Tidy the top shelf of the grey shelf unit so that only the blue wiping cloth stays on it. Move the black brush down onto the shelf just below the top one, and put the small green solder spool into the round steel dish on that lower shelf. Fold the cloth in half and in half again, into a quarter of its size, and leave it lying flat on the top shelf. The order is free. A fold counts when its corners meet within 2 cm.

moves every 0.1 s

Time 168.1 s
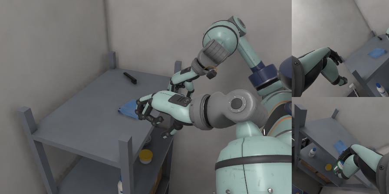C531 R535611426507599508405504531023t514527624i524564625m505565625r490543556e597561486 L506583355462589527572546447053t515487625i524420625m506419625r490460566e551600260

R501520499e493527501 L502519499e493519505
R501524499e492529501 L502524500e495521504
R501524499e493528501 L502524500e495521504
R502522499e493528501 L502522499e494521504
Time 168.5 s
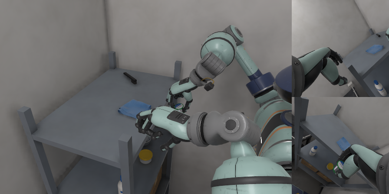C531 R535620426507599508405505531023t514527624i524564625m505565625r490543556e597570486 L506592355463589527572546447053t515487625i524420625m506419625r490460566e551609260

R502518499e494526501 L502519499e493519505
R502518499e494526501 L502518499e494518505
R502519499e494526501 L502519500e494518505
R502520500t502517495i498492497m501492497e494527501 L502519500e494519505
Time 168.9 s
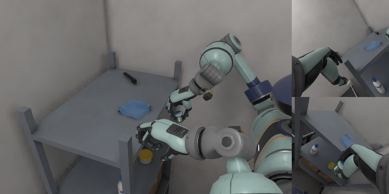C531 R535630426507599508405504531023t514527624i524564625m505565625r490543556e597579486 L506602355463589527572546447053t515487625i524420625m506419625r490460566e551618260

R501520500e494527501 L502520500e494519505
R501519499e494527500 L502519499e494519505
R502519499e494527500 L502520499e494520505
R502520499e494527500 L502520499e494520505
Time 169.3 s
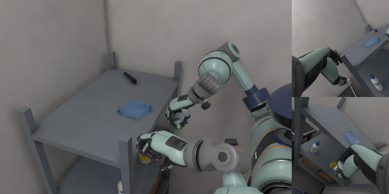C531 R535639426507599508405504532023t514527624i524564625m506565625r490543556e597588486 L506611355463589527572546447053t515487625i524420625m506419625r490460566e551627260

R502520499e494527501 L502520499e494520504
R502520499e493526500 L501520500e494519504
R501519499e493526501 L501519500e494518504
R501520499e493526501 L502520499e495518504
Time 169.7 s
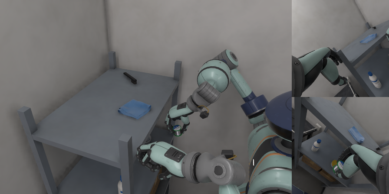C531 R535648426507599508405504532023t514527624i524564625m506565625r490543556e597597486 L506620355463589527572546447053t515487625i524420625m506419625r490460566e551636260

R502519499e494525500 L502519499e495519504
R502519499e495525500 L502519499e494519504
R502518499e494526500 L502518500e494518505
R501517500e494526500 L502517500e494517505
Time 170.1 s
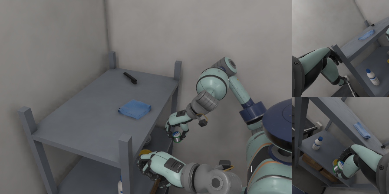C531 R535656426507599508405504532023t514527624i524564625m506565625r490543556e597606486 L506629355462589527572546447053t515487625i524420625m506419625r490460566e551645260

R501514500e495524500 L501514500e493516506
R502508499e496518500 L501509499e493511506
R502503499 L502503499
Rt503517495i498492498
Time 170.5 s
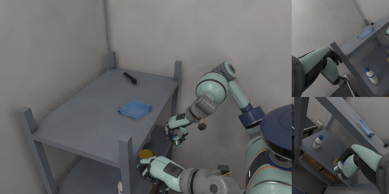C531 R535659426507599508405504532023t515527624i524564625m506565625r490543556e597612486 L506632355463589527572546447053t515487625i524420625m506419625r490460566e550650261

hold
hold
hold
R501508501503502501500
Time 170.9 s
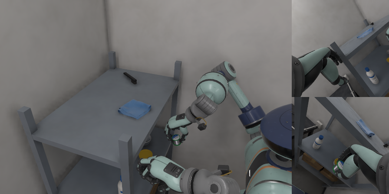C531 R535660426507599508405504532023t516527624i524564625m506565625r490543556e597611486 L506632355463589527572546447053t515487625i524420625m506419625r490460566e550650261

R501519503505505502500
R501532505508508503500
R499540509509510504500
R494542518510511504500e480511492
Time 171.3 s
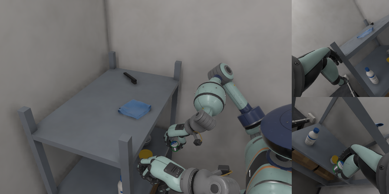C531 R534674430504598519410496543023t516527624i524564625m506565625r490543556e593612483 L506632355463589527572546447053t515487625i524420625m506419625r490460566e550650261

R488539527509511505500e482514497
R484531533507512507500e485516503
R483524537505514510500e488518508
R481520541503514511500e492519512
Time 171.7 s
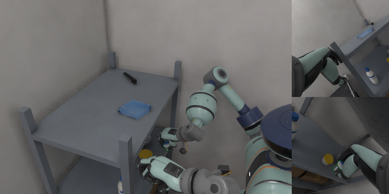C531 R527687445498596528421482558023t516527624i524564625m506565625r490543556e588617483 L506632355463589527572546447053t515487625i524420625m506419625r490460566e550650261

R480519543503512510500e494520514
R479518544503511509500e493521513
R478518544503512509500e491522511
R476518543503512509500e489523509
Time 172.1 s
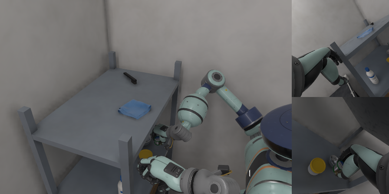C531 R517695464491594533435470570023t516527624i524564625m506565625r490543556e587623489 L506632355462589527572546447053t515487625i524420625m506419625r490460566e550650261

R476517543503512509500e488523506
R476517544503511509500t500517496e487524505
R477518544503511509500e487525505
R479516541503510509500e486529505
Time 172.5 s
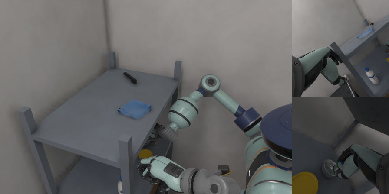C531 R506703482486591539452460578023t515526624i524564625m507565625r490543556e584631492 L506632355462589527571546447053t515487625i524420625m506419625r490460566e550650261

R481514536502509508500e488534508
R486510527502507506500e489530505
R492508518501505504500e489522500
R497503508e491512497
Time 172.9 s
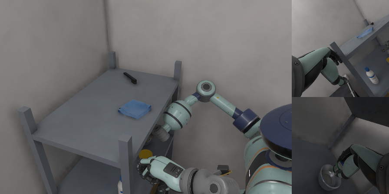C531 R500708493483589542462455581023t515526625i524564625m507565625r490543556e582640495 L506632355463589527572546447053t515487625i524420625m506419625r490460566e550650261

hold
R501499499501500501500
hold
hold
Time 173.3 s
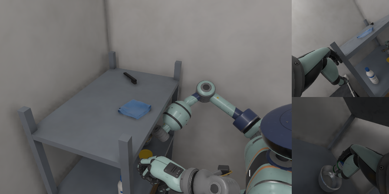C531 R499708493482589543463454581023t515526625i524564625m507565625r490543556e582641495 L506632355463589527572546447053t515487625i524420625m506419625r490460566e550650261

R501501500497500499500
R501504501494500497500
R500506502491500496500
R499508502489501496500
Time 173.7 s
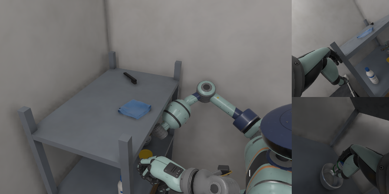C531 R499711493486593534461464585023t515526625i524564625m507565625r490543556e583642496 L506632355463589527572546447053t515487625i524420625m506419625r490460566e550650261

R499508502489501496500t502518495i499493498
R499508502491500496500
R500510501494500497500
R501513500
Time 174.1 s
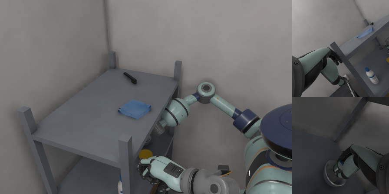C531 R498715494492597523460476589023t515527625i524564625m507565625r490543556e583645498 L506632355463589527572546447053t515487625i524420625m506419625r490460566e550650261

R501514499
R501513499t502513496i499495498m499494498e490511494
R502506499t501505499i500498499m500498499e492506494
R502498498t500499500i500501500m501500500
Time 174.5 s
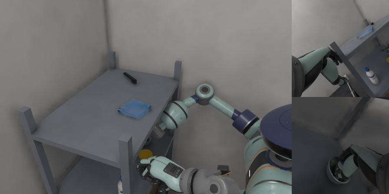C531 R498720494491597523460476589024t515526625i524564625m506566625r490543556e582647498 L506632355463589527572546447053t515487625i524420625m506419625r490460566e550650261

R502494498m501501500
R502494498t500499500i500501500m500501500
R502496498i500501500m500501500
R502496499t500498500i500503500m500503500
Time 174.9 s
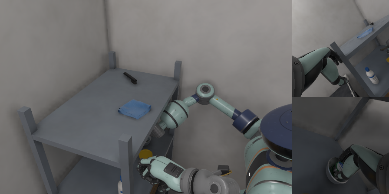C531 R499718493491597523460476589028t515524625i524566625m507568625r490543556e582646498 L506632355463589527572546447053t515487625i524420625m506419625r490460566e550650261

R502497499t500494500i500507500m500507500r500499503
Rt500491499i500510500m499512499r500499505
Ri500508500m499508500r500499505
Rt500497500m500503500r500499505
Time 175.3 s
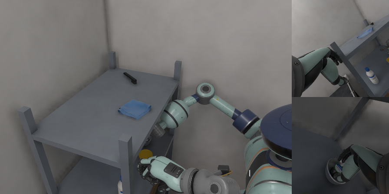C531 R499718493491597523460476589046t515516624i524576625m506578625r490542561e583646498 L506632355463589527572546447053t515487625i524420625m506419625r490460566e550650261

Rr500499504
Rr500499504
R502494499503500502500
R502488498507500503500t501500500
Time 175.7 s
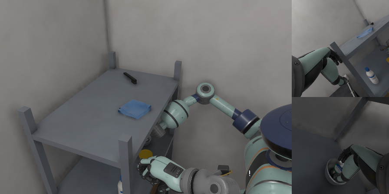C531 R499716493490596526461472588047t515515625i524577625m507578625r490541566e583645498 L506632355463589527572546447053t515487625i524420625m506419625r490460566e550650261

R502481496511500505500t500501500
R504475493513499506500
R511471481510495504500e496486490
R518470468506490500500e501481492
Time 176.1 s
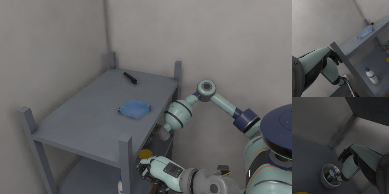C531 R501706488482590539459457580046t515516625i524577625m507578625r490541566e582640495 L506632355463589527572546447053t515487625i524420625m506419625r490460566e550650261

R523470460504488498500e504480493
R526472458502488497500e505483494
R526473457501488497500e505483493
R525472458501487496500e505482492
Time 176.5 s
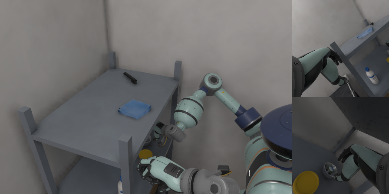C531 R511694471478590539443456570046t515516625i524577625m507578625r490541566e587630493 L506632355463589527572546447053t515487625i524420625m506419625r490460566e550650261

R525470457501487496500
R525467456501488496500
R525469457501488497500
R524471458501487497500e505482488
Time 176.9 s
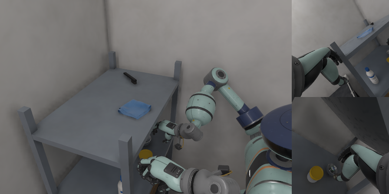C531 R521682453475590536429458557046t515516625i524577625m507578625r490541566e590621489 L506632355463589527572546447053t515487625i524420625m506419625r490460566e550650261

R525472458501487496500
R525470458502487496500
R523466460502486496500
R520461464501485496500
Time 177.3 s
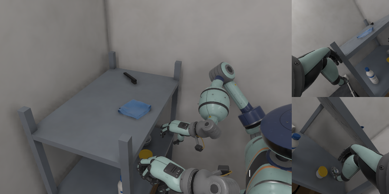C531 R530670438474590534419460542046t515516625i524577625m507578625r490541566e595611483 L506632355463589527572546447053t515487625i524420625m506419625r490460566e550650261

R515456472500489495500e514486495
R509452480500494494500
R504448488501497493500
R500445496501498493500
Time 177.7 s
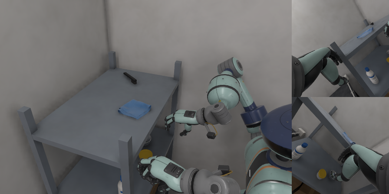C531 R534648429479592532411468532046t515516625i524577625m507578625r490541566e602604480 L506632355462589527572546447053t515487625i524420625m506419625r490460566e550650261

R496443502500498494500e506494496
R494444508500498494500t500498500i500502500m500501500e504495495
R491446514501498494500t500495500i500505500m500505500
R487451522501498494500
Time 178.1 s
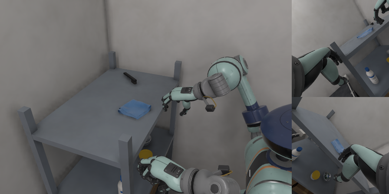C531 R531624433487594532407477529052t515513625i524580625m507581625r490541566e606600478 L506632355462589527572546447053t515487625i524420625m506419625r490460566e550650261

R481462531502498495500
R477474539504497497500
R475485545504497500500
R475492548504497501500e491514514
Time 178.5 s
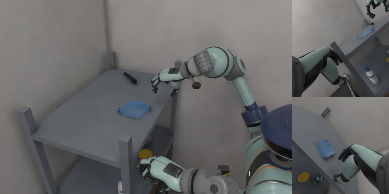C531 R520615450489593535405479525055t515512624i524582625m507583625r490541566e605603481 L506632355463589527572546447053t515487625i524420625m506419625r490460566e550650261

R474496548504497500500e490515513
R474495547504497500500e487515510
R474496547504497501500e485516509
R475497548503497501500e485516508
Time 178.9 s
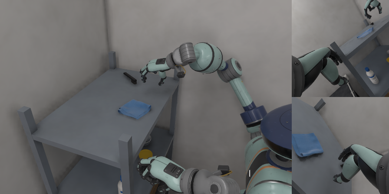C531 R509613471488591540404478519055t515512624i524582625m507583625r490541566e604607486 L506632355463589527572546447053t515487625i524420625m506419625r490460566e550650261

R476499548503497501500e483516506
R476498547504497501500e480515502
R474498546504497500500e475515496
R473497545503497500500e471514491
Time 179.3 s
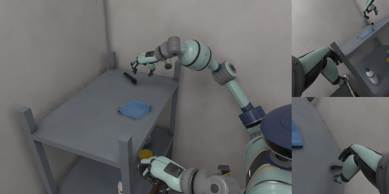C531 R498612492486589543403478514055t515512624i524582625m507583625r490541566e599612488 L506632355462589527571546447053t515487625i524420625m506419625r490460566e550650261

R474497543503497501500e469513487
R478497538503497501500
R486499528503498500500
R492499518
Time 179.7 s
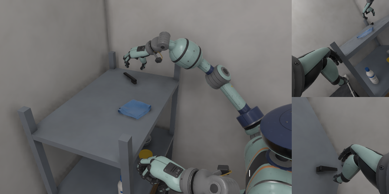C531 R489611507485588546403479510055t515512624i524582625m507583625r490541566e591615484 L506632355463589527572546447053t515487625i524420625m506419625r490460566e550650261

R497499507501499501500
hold
hold
hold
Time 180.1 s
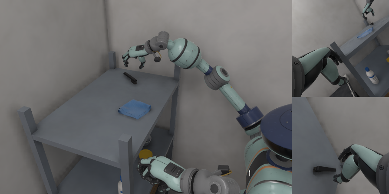C531 R488611509484587546403478510055t515512624i524582625m507583625r490541566e589616483 L506632355462589527571546447053t515487625i524420625m506419625r490460566e550650261

R501507499
R499515499
R497523500500500499500
R496527501501499499500
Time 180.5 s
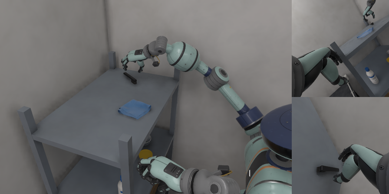C531 R486618509485587546403478509055t515512624i524582625m507583625r490541566e590618486 L506632355463589527571546447053t515487625i524420625m506419625r490460566e550650261

R497526500
R499523500
R501518500
R502515499e492508500
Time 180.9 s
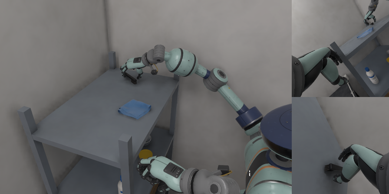C531 R485627509485587547403478508055t515512624i524582625m507583625r490541566e591623492 L506632355463589527572546447053t515487625i524420625m506419625r490460566e550650261

R502509499
hold
hold
Rt500503500i500498500m500499500
Rt500506500i500495500m500495500
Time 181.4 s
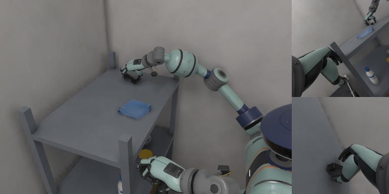C531 R484629509485587547403478508053t515513624i524581625m507582625r490541566e592623493 L506632355463589527572546447053t515487625i524420625m506419625r490460566e550650261

hold
Rt500505500i500495500m500495500
Rt500504500i500495500m500496500
Rt500504500i500495500m500496500
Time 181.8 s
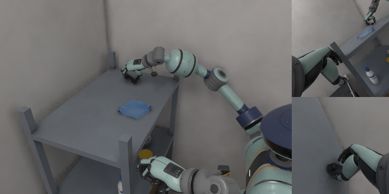C531 R484629509485587547403478508040t515519625i524574625m507576625r490541566e592623493 L506632355463589527572546447053t515487625i524420625m506419625r490460566e550650261

Rt500504500i500495500m500496500
Rt500504500i500495500m500496500
Rt500504500i500495500m500496500
Rt500505500i500495500m500496500
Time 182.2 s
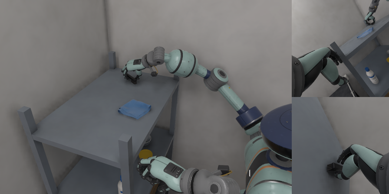C531 R484629509485587547403479508030t515524625i524567625m507570625r490541566e592623493 L506632355463589527572546447053t515487625i524420625m506419625r490460566e550650261

Rt500505500i500495500m500496500
Rt500505500i500495500m500496500
Rt500505500i500495500m500496500
Rt500505500i500495500m500498500
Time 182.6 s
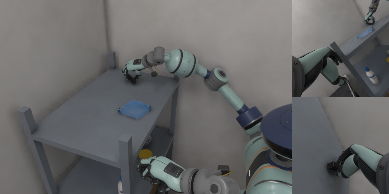C531 R484629509485587547403478508020t515529625i524561625m507567625r490541566e592623493 L506632355463589527572546447053t515487625i524420625m506419625r490460566e550650261

Rt500500499i500495500m500501500
Ri499495500
Rt500507498i499498499m500497499
Rt501516496i499496498m499493498r500500498
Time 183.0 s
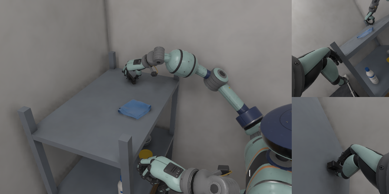C531 R484629509485587547403478508017t515530624i524559626m507566625r490541566e592623493 L506632355463589527572546447053t515487625i524420625m506419625r490460566e550650261

Rr500500497
Rt501511498i499494498m500496499r500500497
Rt501511497i498492497m500495498r500500497
Rt501512497i498491497m500494498r500500497
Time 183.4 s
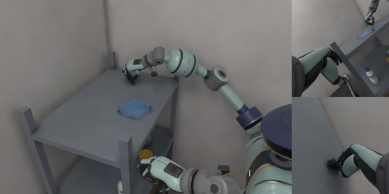C531 R485629509485587547403478508015t515533624i524560626m506565625r490541562e592623493 L506632355463589527572546447053t515487625i524420625m506419625r490460566e550650261

Rt501513496
Rt501514496m500494498r500501497
hold
Ri498491497m500493498r500501497
R503498499t501515495i498490496
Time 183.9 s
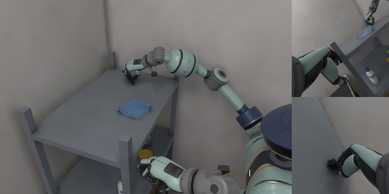C531 R484629509485587547403478508014t515533624i524560626m506565625r490542557e592623493 L506632355463589527572546447053t515487625i524420625m506419625r490460566e550650261

R502490499r500501498
R503481497t501516495
R509476488499501500500r500501499
R517476477498503500500i498489496
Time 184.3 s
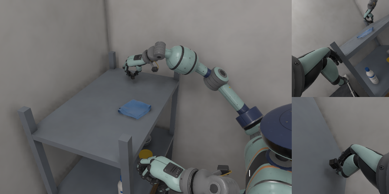C531 R486621507485588546403479510013t515533624i524560625m506564625r490543556e591620489 L506632355463589527572546447053t515487625i524420625m506419625r490460566e550650261

R525483465497504501500t502516494
R530491458497504501500t502517494m500493497e508490497
R533496456496505500500t502518494i498488496
R533497456496505500500
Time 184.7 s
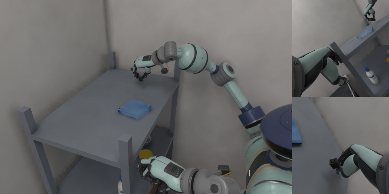C531 R498618489487590543404478517013t515534624i523560626m507564625r490543556e598614490 L506632355463589527571546447053t515487625i524420625m506419625r490460566e550650261

R531497456496505500500t502517494m499493497
R531497455495505500500
R531496454495505500500e500489488
R532495454496505499500e500487485
